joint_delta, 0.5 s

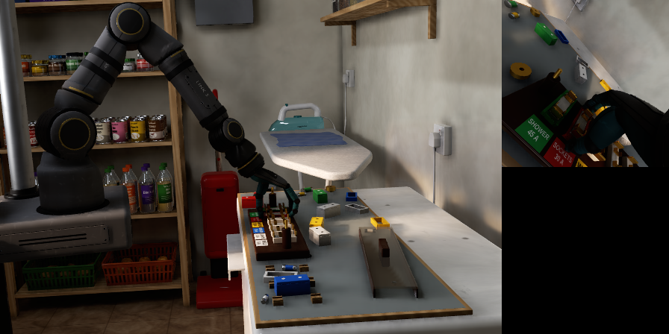R joints -23 29 -24 122 -30 -6 45, 504 -1 42, -1 0 -100, 99 -16 -1, 55, tips 13 6 105, 20 73 105, 6 73 105. Torso joints 590. Base. Camera 166 -1275 399, 21 96 -18, 97 -23 -4

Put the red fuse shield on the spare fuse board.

R571416576503474577484518t500490500i500510500m500509500
